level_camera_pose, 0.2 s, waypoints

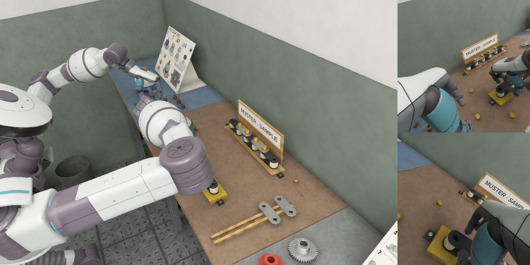R -147 796 1046, 4 100 -1, 91 -3 41, 22, tips 24 28 133, 25 88 136, 8 54 89. L -278 668 1210, 5 97 -25, -98 0 -17, 20, tips 21 -30 153, 22 -86 155, 8 -55 92. Base. Camera 1693, -6 58 81, 99 10 0
R463699512504600499591497541022t500500500i500500500m500500500 L430667552505597475402500483020t500500500i500500500m500500500 B500500500

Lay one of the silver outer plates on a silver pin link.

R463698512504600499591497541023m500501503 L430667552505597475402500483019i500501500
